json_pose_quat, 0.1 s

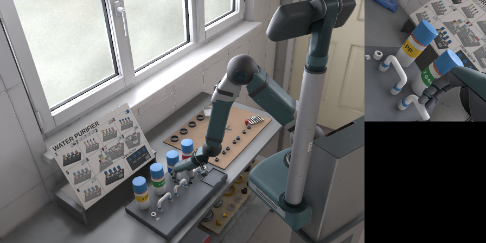R 384 332 104, 4 4 -100, 72 69 6, 31, tips 15 23 124, 21 68 125, 4 71 125. Base. Camera -571 822 1166, 72 -39 -57, -51 -86 -6
{"arm": {"position": [0.384, 0.332, 0.104], "rotation": [0.010, 0.394, 0.919, 0.028], "gripper": 0.031, "thumb": [0.015, 0.023, 0.124], "index": [0.021, 0.068, 0.125], "middle": [0.004, 0.071, 0.125]}, "base": [0.000, 0.000, 0.000]}

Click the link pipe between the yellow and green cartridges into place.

{"arm": {"position": [0.373, 0.364, 0.111], "rotation": [0.007, 0.362, 0.932, 0.017], "index": [0.021, 0.070, 0.125]}}
